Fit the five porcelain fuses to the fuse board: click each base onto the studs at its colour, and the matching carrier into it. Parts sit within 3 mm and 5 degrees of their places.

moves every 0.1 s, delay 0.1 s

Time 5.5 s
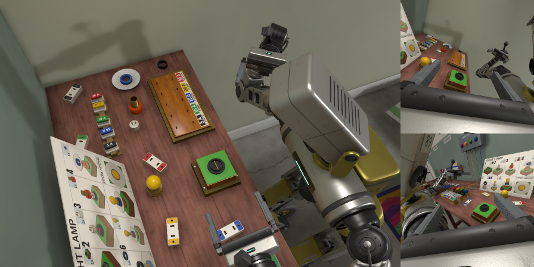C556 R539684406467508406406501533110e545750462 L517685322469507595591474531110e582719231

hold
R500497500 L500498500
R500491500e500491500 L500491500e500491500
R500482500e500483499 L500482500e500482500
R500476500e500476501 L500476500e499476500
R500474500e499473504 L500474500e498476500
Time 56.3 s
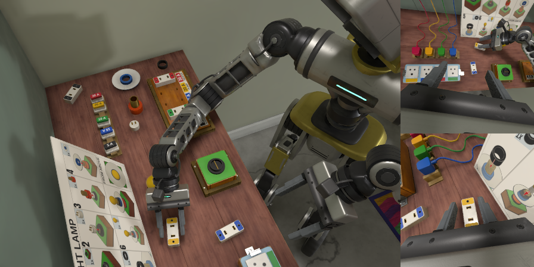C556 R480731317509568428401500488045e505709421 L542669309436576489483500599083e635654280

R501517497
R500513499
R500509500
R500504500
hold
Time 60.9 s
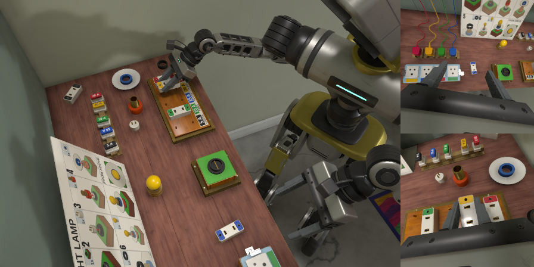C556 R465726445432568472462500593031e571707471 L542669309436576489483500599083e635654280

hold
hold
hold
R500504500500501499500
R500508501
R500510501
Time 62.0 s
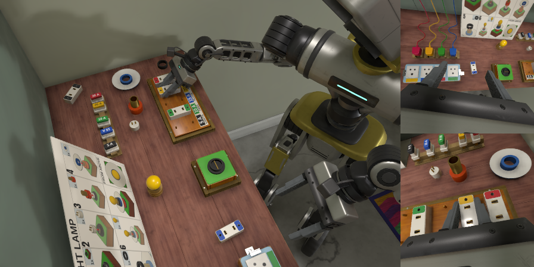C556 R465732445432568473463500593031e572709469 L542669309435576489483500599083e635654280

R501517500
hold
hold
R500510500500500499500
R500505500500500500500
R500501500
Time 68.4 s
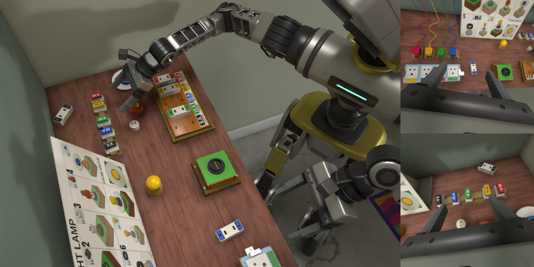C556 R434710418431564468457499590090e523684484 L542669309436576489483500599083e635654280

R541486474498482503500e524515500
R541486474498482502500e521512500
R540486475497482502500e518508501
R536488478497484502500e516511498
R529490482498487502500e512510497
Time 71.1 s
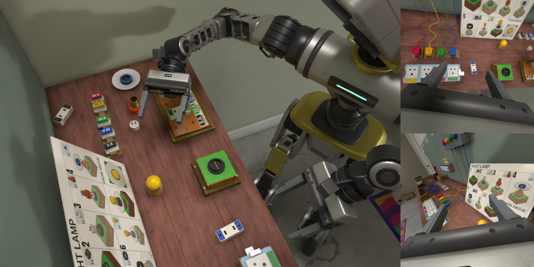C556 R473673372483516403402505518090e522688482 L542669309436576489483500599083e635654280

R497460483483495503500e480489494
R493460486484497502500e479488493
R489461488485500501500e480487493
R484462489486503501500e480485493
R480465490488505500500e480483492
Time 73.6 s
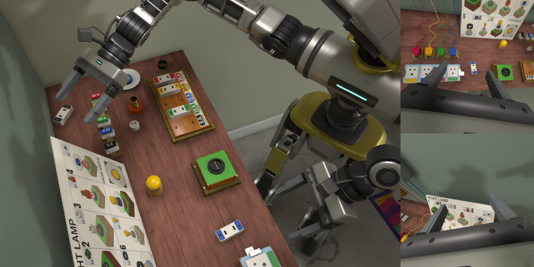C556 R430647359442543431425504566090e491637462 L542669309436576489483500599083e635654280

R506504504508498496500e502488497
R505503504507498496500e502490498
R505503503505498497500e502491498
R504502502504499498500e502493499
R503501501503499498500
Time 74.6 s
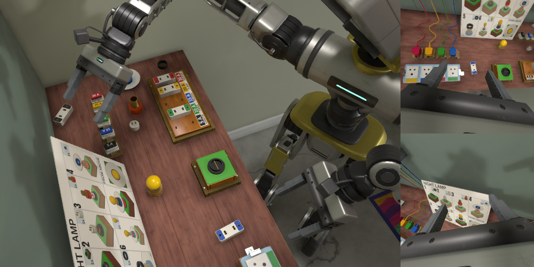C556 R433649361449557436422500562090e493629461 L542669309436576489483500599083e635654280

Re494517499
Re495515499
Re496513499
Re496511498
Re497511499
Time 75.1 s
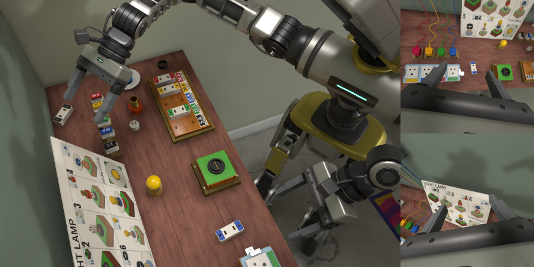C556 R433650362449557436422500562090e490637460 L542669309436576489483500599083e635654280

hold
Re498508499
Re497509498
hold
Re498508499
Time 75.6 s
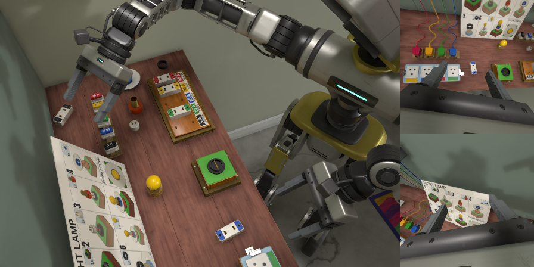C556 R433650361449557436422500562090e488642459 L542669309436576489483500599083e635654280

hold
Re498508499
hold
hold
hold
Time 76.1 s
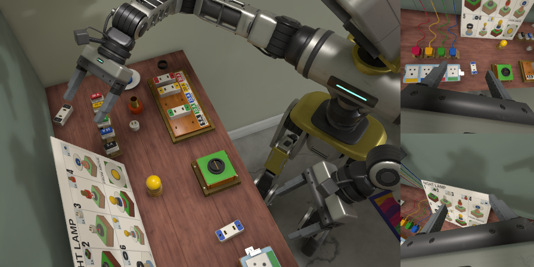C556 R433650362449557436422500562090e487645459 L542669309436576489483500599083e635654280

hold
R500500500
R499502503
R497507510501501501500
R494515519503503502500
R493524527504504503500
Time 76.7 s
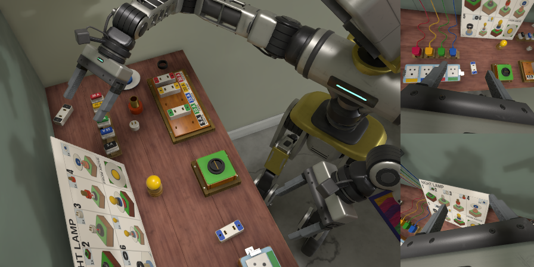C556 R432652364448557437423499563090e488646460 L542669309436576489483500599083e635654280

R494532532504504503500
R497540535503504502500
R503546533502503501500
R510551527502501500500e523532522
R517552519501500499500e522539517
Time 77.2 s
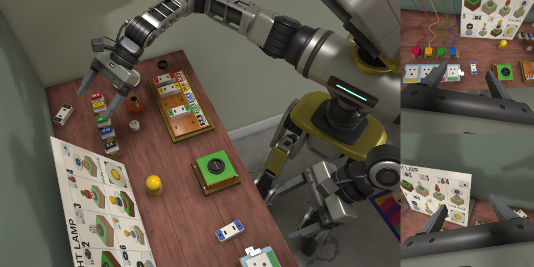C556 R431672382441559444427492568090e496655472 L542669309436576489483500599083e635654280

R524552508498498498500e523542513
R528547500497496497500e522537509
R528536493497496497500e518531505
R526528490496496498500e515526501
R520518491497496498500e511520500
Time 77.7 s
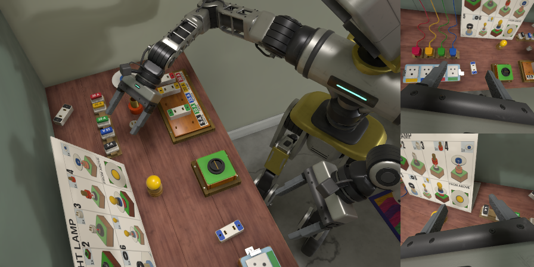C556 R444696383446558439424497565090e508675479 L542669309436576489483500599083e635654280

R513510494498498499500
R506504497499499499500
hold
hold
hold
Re502510496
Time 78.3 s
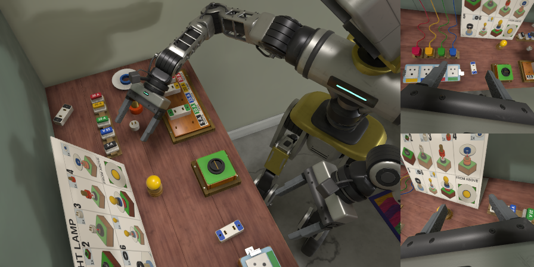C556 R449700381449557436422500562090e511680479 L542669309436576489483500599083e635654280

Re505521492
Re507526489
Re507526487
Re507526485
Re505522487
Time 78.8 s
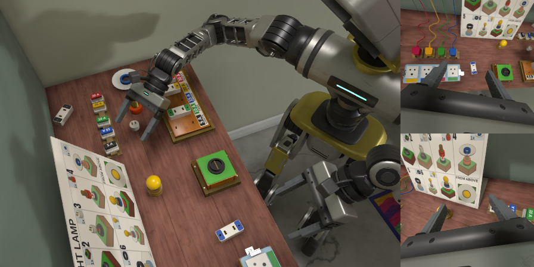C556 R449699381449557436422500562090e514690474 L542669309436576489483500599083e635654280

hold
hold
hold
hold
R496501502500502500500
R492503505500504500500e499495503
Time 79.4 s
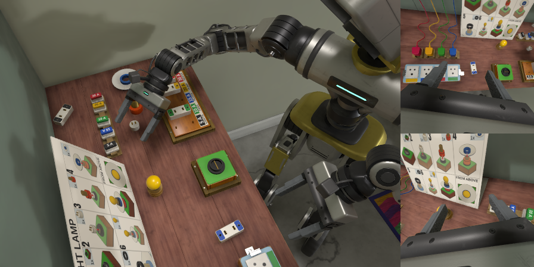C556 R449700381449557436422500562090e515696471 L542669309436576489483500599083e635654280

R486505509500507500500e498490506
R479507513500510500500e496488507
R473510517500514500500e494486506
R468511520500517500500e493491502
R466512522500518500500
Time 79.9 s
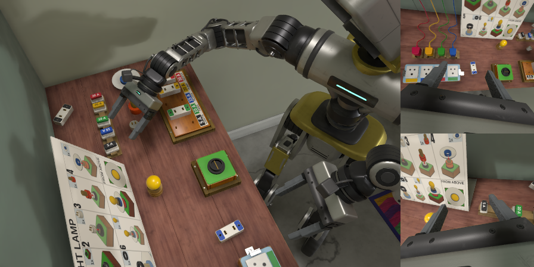C556 R440703387440558445433500574090e513691474 L542669309436576489483500599083e635654280

R465511523500518501497
R465512523500518501500
R466512523500518500500
R466512523500518500500e491508484
R467512523500518500500e490508482
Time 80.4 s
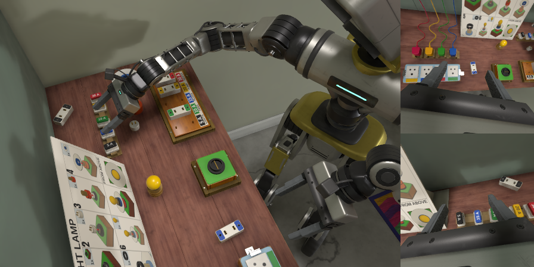C556 R421709399425557468461500592087e509692469 L542669309436576489483500599083e635654280

R467512523500518500500e489507481
R467512523501518500500e487505479
R467512523501518500500e487505477
R468512523500518500497
R468512523500518500500
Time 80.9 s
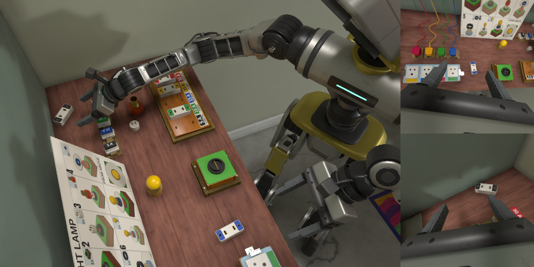C556 R402716411418557495494500600087e503695458 L542669309436576489483500599083e635654280

R469511523500518500500
R471511521500516501500
R474512518500514501500
R480511514500511500500
R487511510500508500500
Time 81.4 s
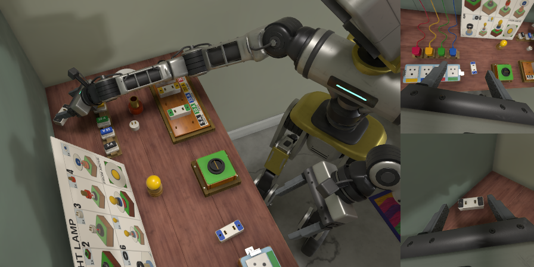C556 R386722423421557521525500597084e494694443 L542669309436576489483500599083e635654280

R493510505500504500500
R498509501
R500505500
hold
R500500500
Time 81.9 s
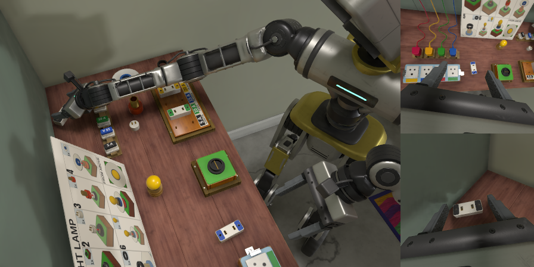C556 R382727425422557526532500595084e492693437 L542669309436576489483500599083e635654280

hold
R500501500
R497505499
R495510498
R494517497
R495522498
R497520499
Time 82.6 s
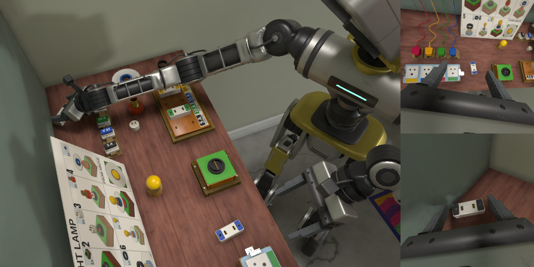C556 R380731425422557526532500595084e491693433 L542669309436576489483500599083e635654280

R498513500
R500507500
hold
hold
hold
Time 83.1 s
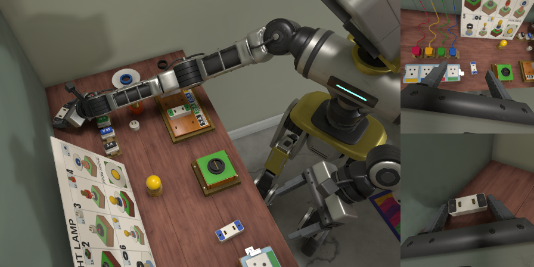C556 R379738424422557526532500595084e490692429 L542669309436576489483500599083e635654280

R500500500500500500460
R499500500500500500460
R499500500500500500490
R500500499500500500490
R500500500500500500490
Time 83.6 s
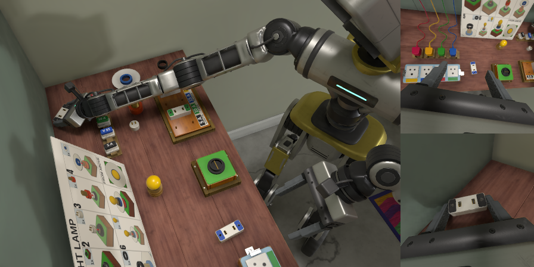C556 R379738424422557526532500595076e490692429 L542669309436576489483500599083e635654280

Re498496504
Re496493507
Re496492508
Re496491507
Re496491506
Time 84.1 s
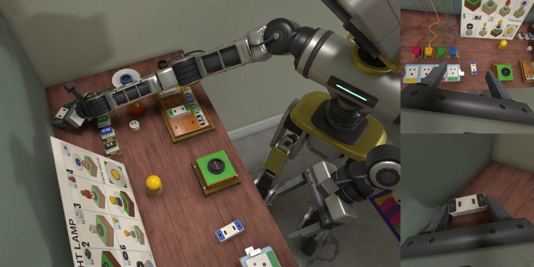C556 R379738424422557526532500595077e489690431 L542669309436576489483500599083e635654280

Re496491505
Re496491504
Re496491504
Re496491503
Re496491502
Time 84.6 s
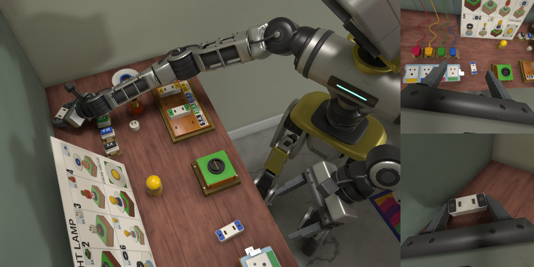C556 R379738424422557526532500595077e487685433 L542669309436576489483500599083e635654280

Re496490501
hold
Re496491501
hold
Re496490499
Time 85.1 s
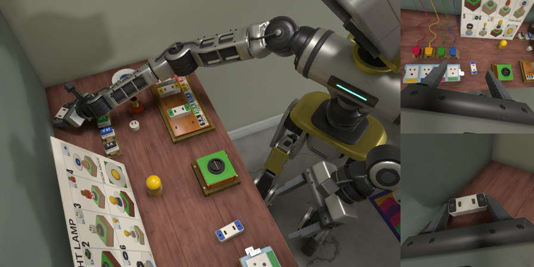C556 R379738424422557526532500595077e485680434 L542669309436576489483500599083e635654280

hold
Re496491498
Re496490497
hold
Re497492497
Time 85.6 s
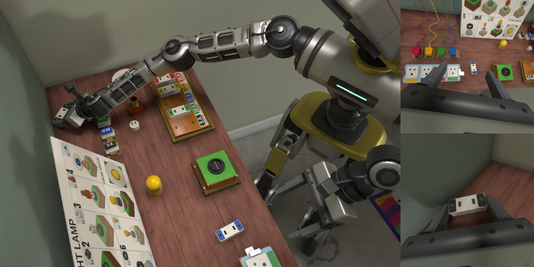C556 R379738424422557526532500595077e483675433 L542669309436576489483500599083e635654280

hold
R500499500e497491497
R501495501
R500487501
R500477501
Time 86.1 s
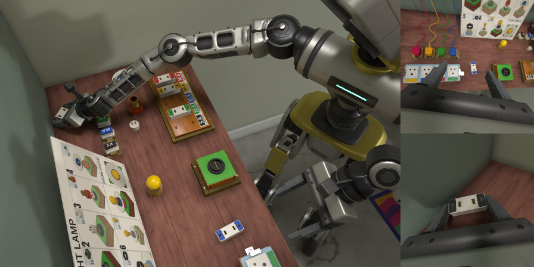C556 R379737424422557526532500595077e481671432 L542669309436576489483500599083e635654280

R501468499500501500500
R507465499500502500500
R515467498500503500500
R529475497500507500500
R541483494500510500500
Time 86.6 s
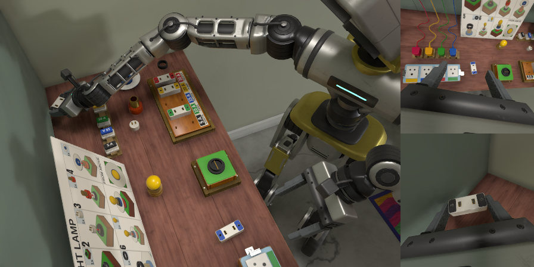C556 R383722424423558529535500594077e482662443 L542669309436576489483500599083e635654280

R549491493500512501500
R553497494500513500500
R554500494500513500500
R554501493500513500500
R555501493501513500500
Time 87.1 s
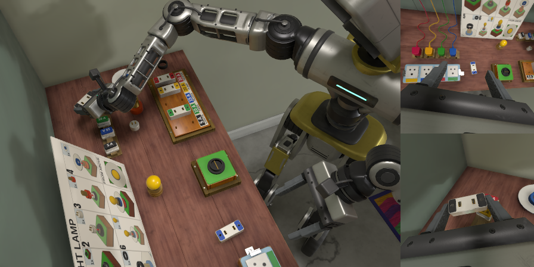C556 R409717421431557544554501584077e484658453 L542669309436576489483500599083e635654280

R555501493501513499500e498499496
R555501492500514499500e496498491
R555501492500514500500e496501490
R556501492500513500500e496504489
R554502492500513500500e495503486
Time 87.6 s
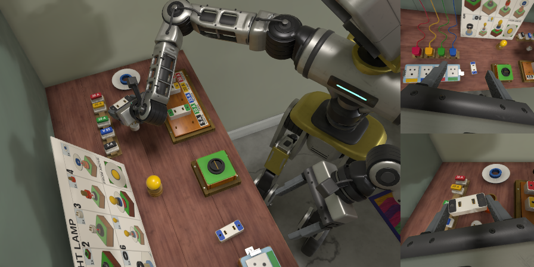C556 R438717418443557559572500569077e484658451 L542669309436576489483500599083e635654280

R547502493501511499500e492491480
R539501494501510499500e491482477
R537500495500510500500e493480476 Le499500500
R543501494500511500500e493482472 Le499500500
R549502493500512500500e494487469 Le499501500
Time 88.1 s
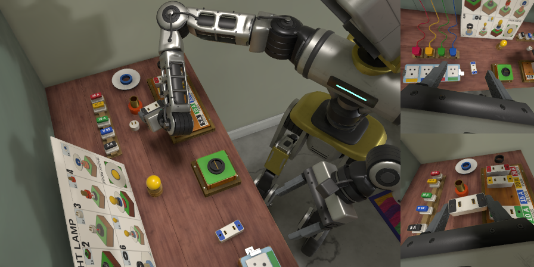C556 R462717415456558569584500554077e480653441 L542669309436576489483500599083e635654280

R547504493501511500500e496497470
R540508495501510500500e497505476
R526515497500507500500e498508482
R514519498
R506517499
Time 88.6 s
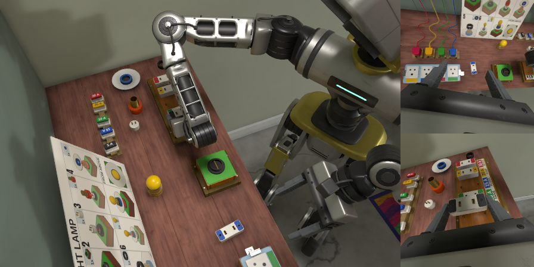C556 R484720412468557576592500539077e479651428 L542669309436576489483500599083e635655280

R502513499
R500507500
hold
hold
hold
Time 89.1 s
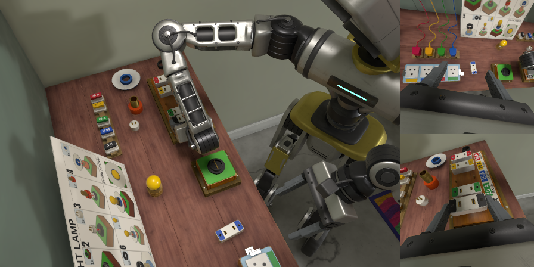C556 R485726412469557576593500538077e479654425 L542669309436576489483500599083e635655280

R501504498
R501507497
R501509498
R501510499
R500510500
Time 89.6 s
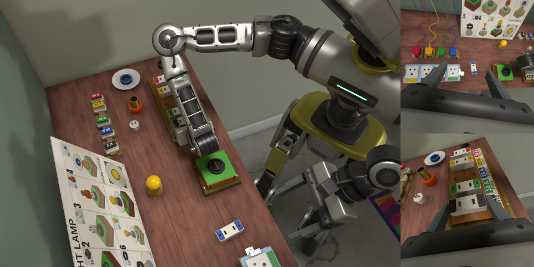C556 R486729411469557576593500538077e479656423 L542669309436576489483500599083e635655280

R500511500499500499500
R500510500
R501512500498500499500
hold
hold
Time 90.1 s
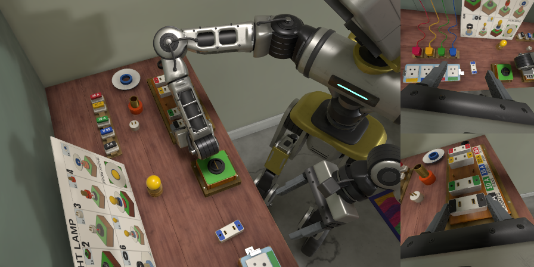C556 R485732411469557576593500538077e479657422 L542669309435575489483500599083e635655280

hold
hold
R500507500499500500500
R500504500500500500500
R500500500
R500498500
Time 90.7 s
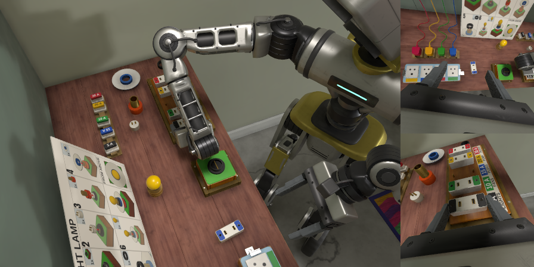C556 R485732411469557576593500538077e479657422 L542669309436576489483500599083e635655280

R500497500
hold
hold
hold
R500500499
R500502499501500500510
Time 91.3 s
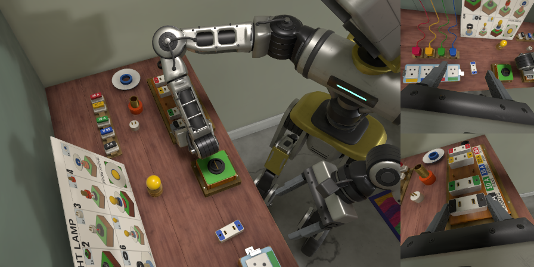C556 R485731411469557576593500538077e479657423 L542669309436576489483500599083e635655280

R500501500501500500507
hold
R500501500
hold
hold
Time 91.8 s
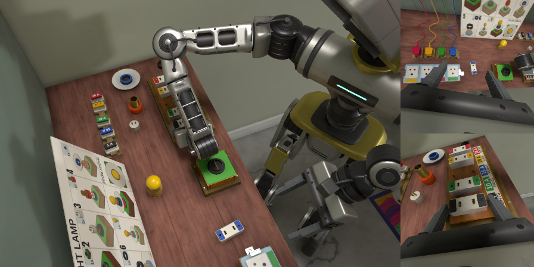C556 R485732411469557577593500538084e479657422 L542669309436576489483500599083e635655280

hold
R500495500
R500489500
R500481499e499487505
R501473496
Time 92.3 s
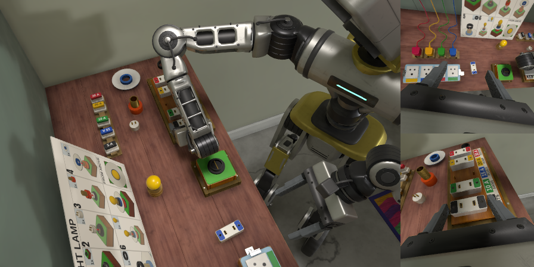C556 R485729411469557576593499538084e479656423 L542669309436576489483500599083e635655280

R504466486e500481496
R507462477e501474483
R508462470e504467471
R509465468e506468470
R508470471e508472472
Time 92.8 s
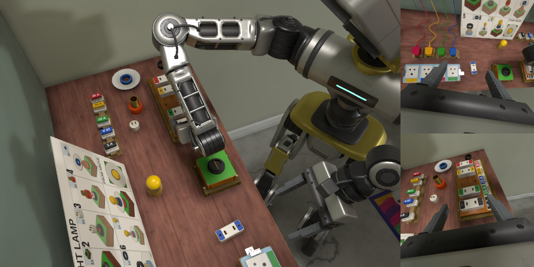C556 R488710400469557576593500538084e479644417 L542669309436576489483500599083e635655280

R507476477e508477478
R504484484e507484484
R502490490
R501496496
R500499499
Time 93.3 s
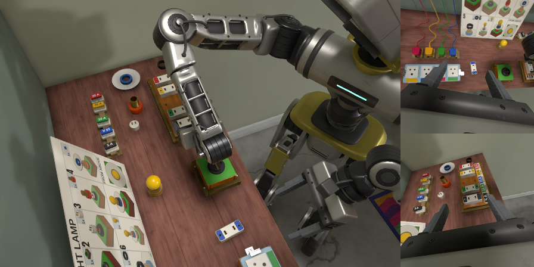C556 R491700391469557576593500538084e483633407 L542669309436576489483500599083e635655281

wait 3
R501501497498501501500
R501502491495502503500
R502503484492504504500e500503496
R503504478489506506500e499505497
R504505473485508507500e499509496
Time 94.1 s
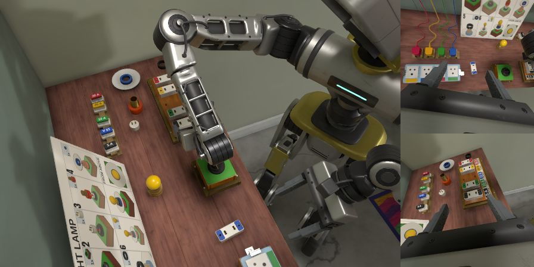C556 R492700387470561573594505534084e483634405 L542669309436576489483500599083e635655280

R505505467483510507500e500509493
R506503461480513507500e500509493
R508502456478516507500e500511492
R510500453476519506500e500513492
R510497450474523505500e500515492
